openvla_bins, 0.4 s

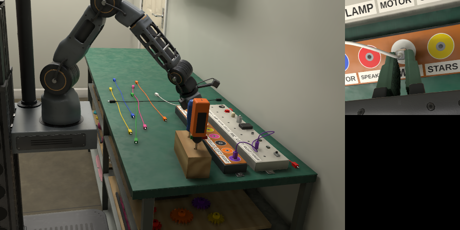R 102 1 1428, 40 79 47, 28 38 -88, 11. Base. Camera 576, 8 -93 -36

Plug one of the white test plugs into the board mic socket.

127 139 132 128 128 128 0 128 128 128
